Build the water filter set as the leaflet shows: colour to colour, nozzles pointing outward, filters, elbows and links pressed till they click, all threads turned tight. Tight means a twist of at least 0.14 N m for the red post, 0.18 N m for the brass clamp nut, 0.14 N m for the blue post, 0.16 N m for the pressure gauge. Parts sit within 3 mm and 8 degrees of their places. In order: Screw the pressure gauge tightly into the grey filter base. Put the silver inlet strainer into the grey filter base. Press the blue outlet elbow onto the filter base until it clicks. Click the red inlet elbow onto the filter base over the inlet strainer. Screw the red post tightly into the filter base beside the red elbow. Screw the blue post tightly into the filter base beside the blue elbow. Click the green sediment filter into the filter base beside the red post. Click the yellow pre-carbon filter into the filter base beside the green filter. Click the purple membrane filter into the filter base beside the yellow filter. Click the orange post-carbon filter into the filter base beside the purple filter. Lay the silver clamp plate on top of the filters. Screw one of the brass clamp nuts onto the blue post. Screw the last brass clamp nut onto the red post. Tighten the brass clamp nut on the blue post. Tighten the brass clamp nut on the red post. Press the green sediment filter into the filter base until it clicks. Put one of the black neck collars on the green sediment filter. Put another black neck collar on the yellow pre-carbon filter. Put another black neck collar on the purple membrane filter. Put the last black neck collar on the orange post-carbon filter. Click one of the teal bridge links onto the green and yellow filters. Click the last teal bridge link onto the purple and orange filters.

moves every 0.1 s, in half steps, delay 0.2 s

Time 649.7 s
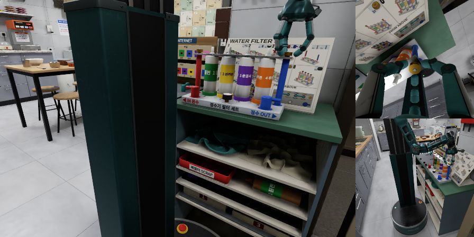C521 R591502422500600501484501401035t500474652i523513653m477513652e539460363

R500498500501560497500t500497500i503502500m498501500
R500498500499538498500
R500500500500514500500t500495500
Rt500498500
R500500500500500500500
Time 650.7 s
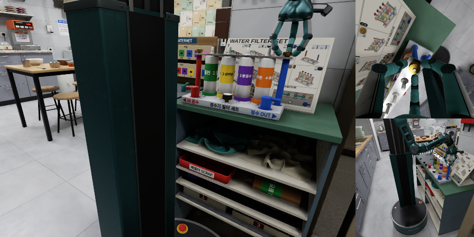C521 R591502422500600500447500415036t500473653i523513653m477513653e535461363

R502500499500376500500t500504500i497498500m503498500
R503500501500376500500t500506500i495497500m505497500
R501500502501384502500t500506500i495497500m505497500
R499498503501426502500t500504498i495497498m505497498
R500498500501480502500t500511495i486492493m513492493
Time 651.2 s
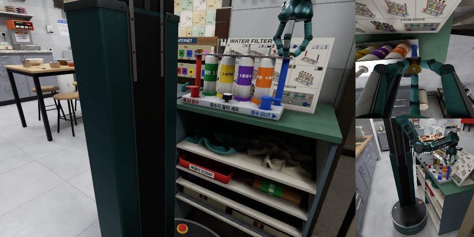C521 R591502422500600500548499412028t500478653i519511653m480511653e545457367

R499500498500544500500t500516492i480488488m519489489
R499498498500594500500t500513495i483490491m517490491
R498498497500620500500t500514493i481489489m519489489
R497498499500626500500t500512495i485492492m515491492
R500500500499626498500t500505498i494497498m504498498
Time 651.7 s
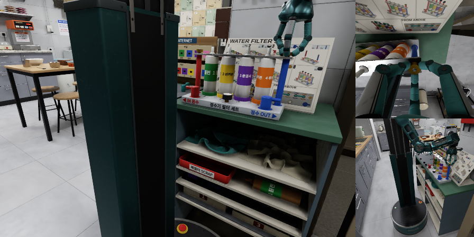C521 R591502422499600500528500404021t500481652i516509652m484509651e546457367

R503500501501610497500t500500499i499499500m497501501
R500500500502526499500t500499499i500500499m497501500
R502500499500436500500t500499499i501501499m498501500
R502500499499388498500t500498500i501501499m498501500
R501500502502376499500t500499501i501500501m501500501
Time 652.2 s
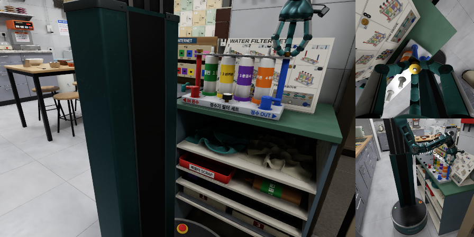C521 R591502422499600500463500407025t500479652i518511652m483510652e536461363

R500500500500376500500t500504499i495497498m505497498
R501498502500384500500t500513495i483490492m516491492
R501498502501426502500t500521489i474485483m525486483
R500498500501472502500t500521489i472484482m525485483
Rt500517491i476486485m523487485
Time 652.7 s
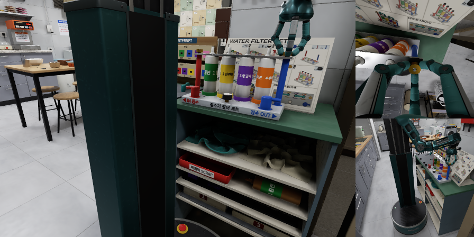C521 R591502422500600500562500422022t500480651i517510652m484509651e548455369

Rt500519490i474485483m526485483
hold
hold
R500498500500522500500t500523486i469483477m530483477
R500498500500544500500t500524486i468482476m531482476
R500498500500556500500t500524486i468482476m532482475
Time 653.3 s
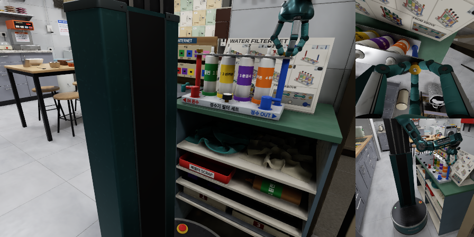C521 R591502422500600500566500425021t500481651i516509651m485509651e550454370

R499498498500556500500t500521488i471484479m530483478
R497498499502558499500t500523486i469483476m532482475
R496498501502556499500t500524486m533481474
R498498504502536499500i470484478m531482476
Ri470484478m530483477
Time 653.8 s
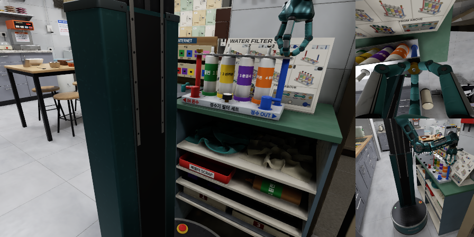C521 R591502421500600500526500403019t500480651i515508650m485509651e544458366

R499498506500504500500
hold
hold
R498500501500500500500
hold
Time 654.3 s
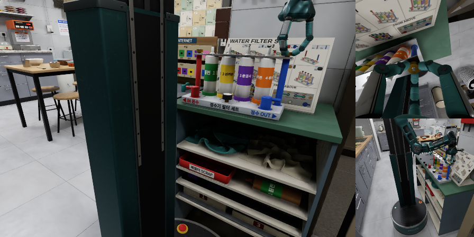C521 R591502421500600500511500401019t500479651i515508650m486508650e542459365

hold
R499500503
R500500500500500500500t500527485m528482477
Rm528482478
Rm528482478
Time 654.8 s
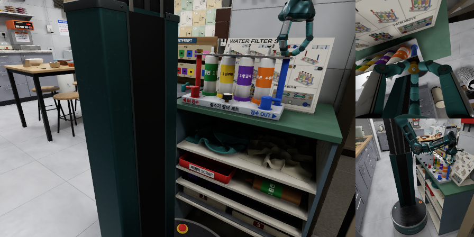C521 R591502421500600500512500401019t500479651i515508650m486508650e542459365

Rm528482478
Rt500526486i472484480m527482479
R499500503t500513494i486492492m514491491
R499498506500504500500t500499500i499500500m501500500
Ri501500500m499500500
R499498506500504500500t500499500i501501500m499501500
Rt500498499i501501499m499500499
R499500503t500498500
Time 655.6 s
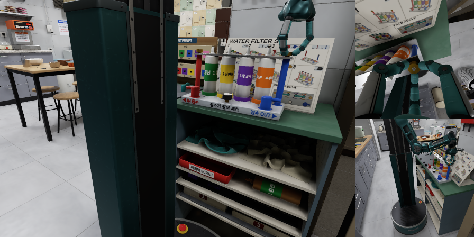C521 R591502421500600501511501401023t500477652i516509651m484509651e542459365

Rt500499500
Rt500501500
hold
R500500500500522500500
R500500500500554500500
R500500500500556500500
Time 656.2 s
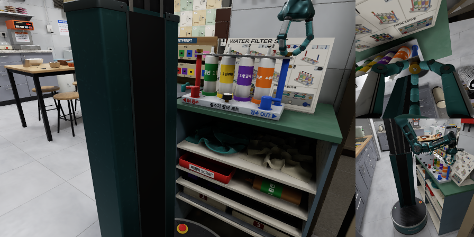C521 R591502422500600500510500401027t500477651i518511651m482510651e542459365

R500500500500530500500m502499499
hold
R500500500i499499500m501500500
hold
hold
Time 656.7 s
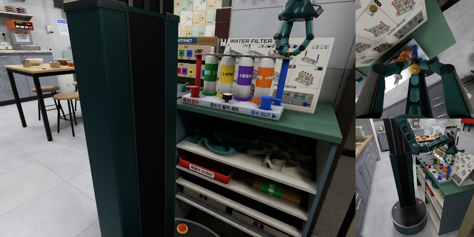C521 R591502422500600500479500402026t500477651i518511650m483510650e538460364

hold
R500500500499468498500
R500500500499438498500t500500502i503501502m499500502
R501500502500424500500t500502502m501500502
R501500502501426502500t500503501m497502501
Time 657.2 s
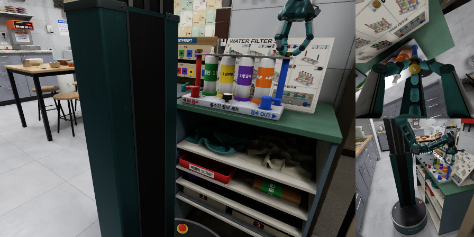C521 R591502422500600500494500400026t500477651i518511651m483510651e539460364

R500500500501452502500t500505500
Rt500506500
R500498500500498500500t500505500
Rt500503498i495497498m505497498
R501500497t500512493i484490492m516491492
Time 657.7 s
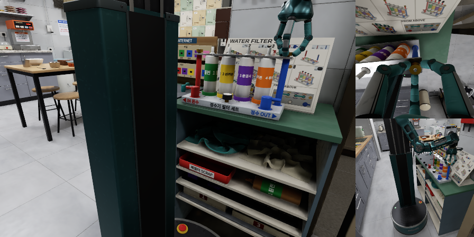C521 R591502422500600500536501407027t500481653i521512653m480512652e545457367

R501500497500504500500t500521487i472484482m527484483
R501500497500524500500t500528483i467481475m532482477
R501498497500544500500t500527483
R499498498500556500500i469482477
R499498498500558500500
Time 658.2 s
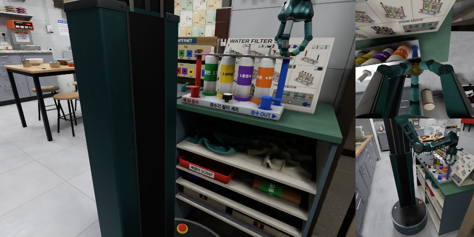C521 R591502422500600500526500403020t500483652i517510651m483510651e544458366

R502498499500558500500m529483478
R503498498499556498500i468481476m527484480
R503498498499536498500
R504498495502516499500t500525484i467480475
hold
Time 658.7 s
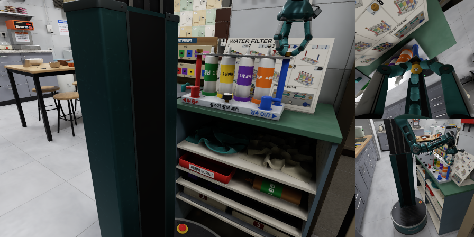C521 R591502423500600500478500402019t500484651i519511651m486508650e538460364

Rt500525485i467479475
R501500497500500500500i467479475
Ri467479475
Ri467479475
Ri467479475
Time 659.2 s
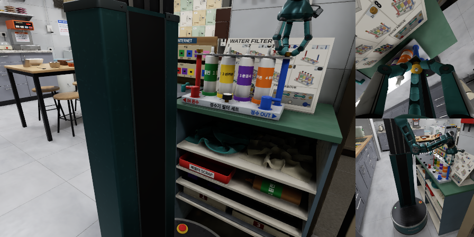C521 R591502423500600501476501403019t500485651i519511651m486508650e538461363

R500500500500500500500i467479475
Ri467478475
Rt501524485i467478474
Rt501524485i467478474
Rt501523486i468479476m526485481
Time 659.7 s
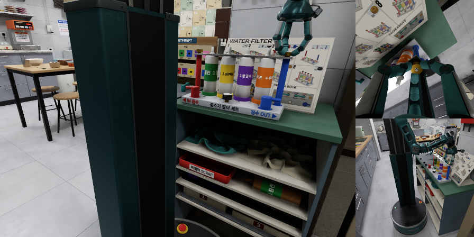C521 R591502423500600501478501403019t500485651i519511651m486508650e538461364

Rt500511494i483489491m514492492
Rt500499500i499500500m501500500
R501500497i501500500m499500500
Rt500499500i501500500m499501500
Rt500499500i501500500m499501500
Rt500498500i502501500m498501500
Rt500497499i503502499m497502499
Ri502501500m498501500
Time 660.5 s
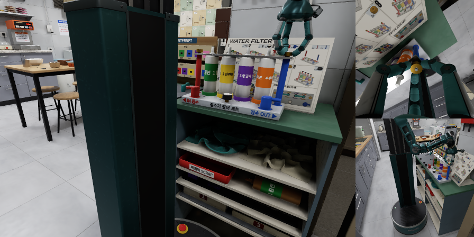C521 R590502423500600501477501403025t500482651i521512652m484509650e538461363

Ri499500500
Rt500497501m498501501
R500500500500502500500t500496501m497502501
R502498496498504501500t500496501m497502501
Rt500497501i500500501m497502501
R503498498499502498500
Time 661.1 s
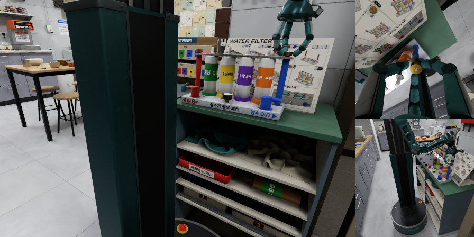C521 R591502422500600501476501403031t500477651i522513652m480511651e538461363

Rm499501501
R500500500500500500500
hold
hold
R500480500
R496462501500498500500
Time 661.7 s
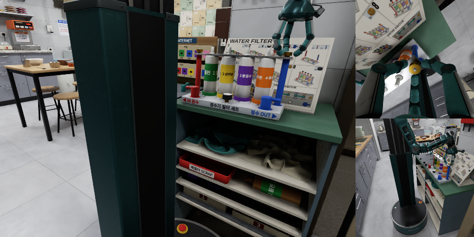C521 R591502422500600500475500403036t500474652i522513653m477513652e538461363

R481454511500482500500
R460458523500462500500
R431464541500448500500
R408474554500440500500
R397482562500436500500
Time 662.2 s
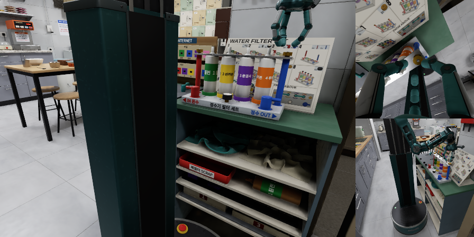C521 R587493424500600500487500401036t500474652i522513653m477513652e539460365

R396490567498434501500
R396496572499434503500
R397502573501436502500
R399506572501436502500
R398508570501436502500
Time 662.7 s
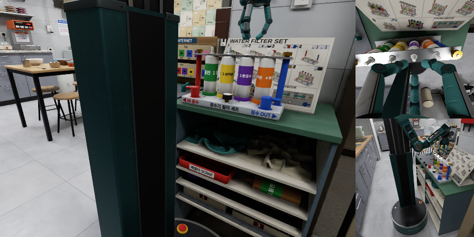C521 R561489440500600500544499410036t500474652i522513653m477513652e535458374

R397510569501436502500
R398512568500438500500
R410512557500444500500
R427512546501452502500
R452514529501464502500
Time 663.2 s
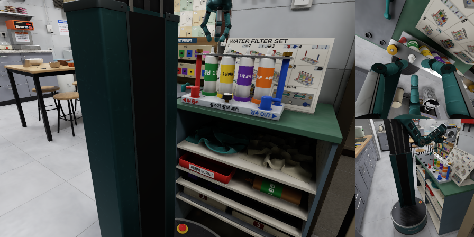C521 R534491459501600500586499449036t500474652i522513653m477513652e529451389

R473518517501478502500
R489522505501490502500
R498526501
R502526499500500500500
R502524499
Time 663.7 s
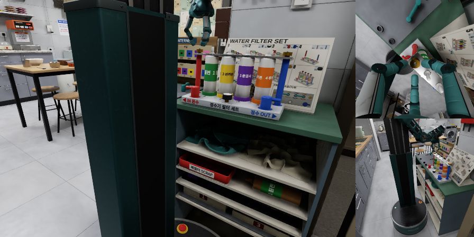C521 R522496466500600500597500475036t500474652i522513653m477513652e526446398

R502518499
R500512500
R500506500
hold
hold
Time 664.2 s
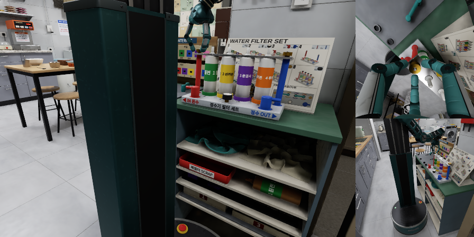C521 R523501466500600500597500475036t500474652i522513653m477513652e526447397

hold
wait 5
R500498500500516500500t500494500i505503499m495503500
R500498500500530500500t500489500i510506499m490505500
R501500497500538500500t500484500i514508500m486508500
R501500497500536500500t500486500i513508500m488507500
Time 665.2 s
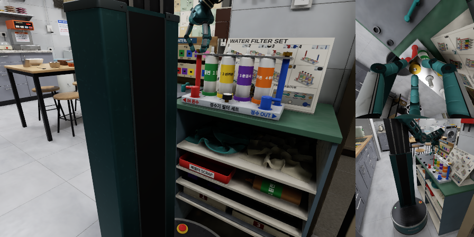C521 R523502466500600500595500468041t500471652i524514652m475514652e526447397

R502500496500522500500
R503500498500508500500
R505500497m498501500
R504500495
R504500492
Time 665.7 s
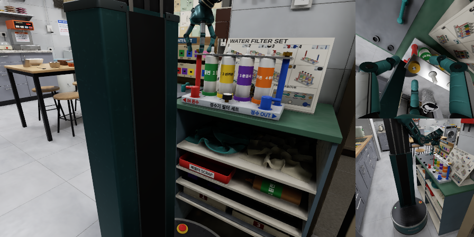C521 R523502465500600500586500450073t500455652i539523652m462522652e525450392

R505500494
R505500494
R504502492
R504510495
R501516497
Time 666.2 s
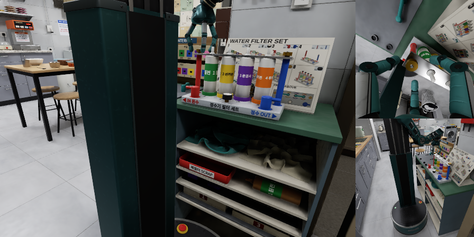C521 R524502464500600500587500450074t500455652i539523652m461523652e525451391

R500516500
R500514500
hold
R500502500
hold
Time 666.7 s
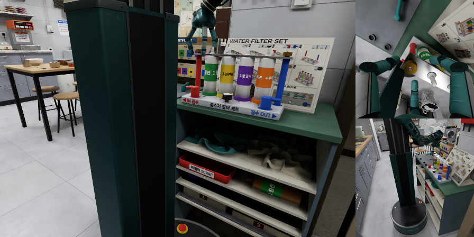C521 R525505463500600499587500450074t500455652i539523652m461523652e525452390

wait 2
R499500498
R498500497
R498500497
R498500497
R498500497
hold
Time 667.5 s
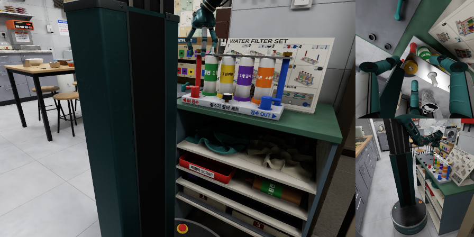C521 R524505463500600500587500450074t500455652i539523652m461523652e525452390

R499498498
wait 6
R499500498
hold
hold
hold
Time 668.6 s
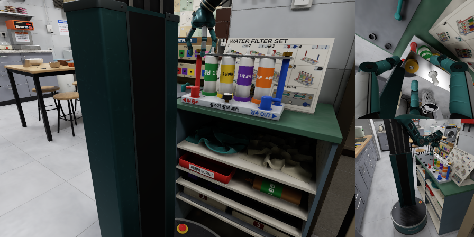C521 R524505462500600500587500450074t500455652i540523652m461523652e525452389

hold
hold
hold
Ri499499500
Ri499499501
hold
hold
R499500498
hold
Ri498499499
R499500498
hold
R499500498
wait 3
R502498503
R505494507
R503484505i498499500
R501476502i500500501
R500482500i501500500
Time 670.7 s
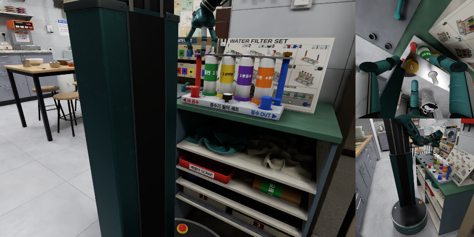C521 R524505462500600499587500450074t500455652i539522652m461523652e525452390

hold
hold
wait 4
R501498502
hold
hold
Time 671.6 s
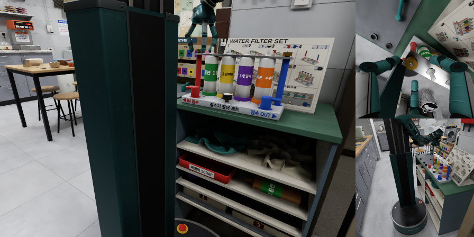C521 R524502463500600500587500450074t500455652i539522652m461523652e525452390

hold
R496500508500454500500t500505500i495497500m505497500
R492500513500406500500t500511500i490494500m510494500
R491500516500384500500t500512500i490494500m510494500
R492500513500384500500t500512500i490494500m510494500
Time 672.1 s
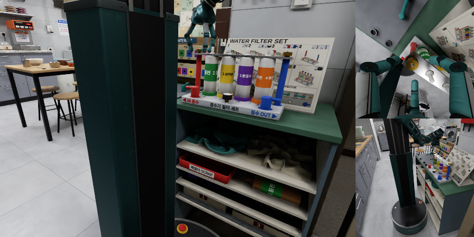C521 R524501464500600500595500470069t500457652i537521652m463521652e526450393

R494500509501386502500t500512500i490494500m510494500
R496498505501392502500t500512500i490494500m510494500
R498498501498428501500t500504499i497498499m503499499
R499498498498470501500t500509496i489493495m511493495
R499500498500494500500t500501500i499499500m501499500
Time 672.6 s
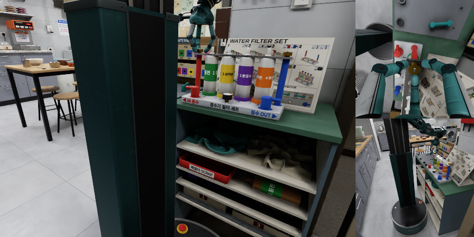C521 R523501466500600500577500563032t500477652i521512653m479512653e526431412

Rt500502501i498499501m502499501
Rt500502500i496498499m504498499
Rt500513494i483490491m517490491
Rt500521489i474485483m526485483
R500500500i474485483m526485483
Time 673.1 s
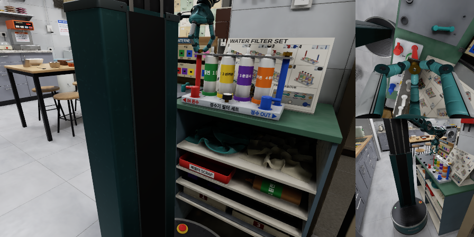C521 R523501466500600500573500568024t500480652i518510651m482510652e526426415

Ri475486484
hold
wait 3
R500500500500544500500
R500500500500590500500
R499500498500614500500
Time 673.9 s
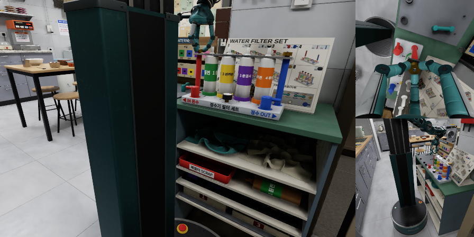C521 R523502466500600500573500568021t500482651i516509651m484509651e526426415

R499500498500620500500
R499500498500622500500
R499500498500622500500
R499500498502622499500
R497500499502622499500t500517491i479488487m521487486
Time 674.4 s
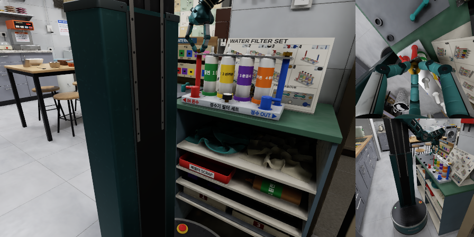C521 R523502466500600499598500479020t500482651i516509651m484509651e526445398

R496500498500622500500t500507497i491495496m509494496
R497500499500614500500t500499500i499500500m500500501
R497500499502542499500t500499500i501500500m499501500
R497502499502448499500t500498500i501500500
R500502500499392498500t500498500i501500499m498501499
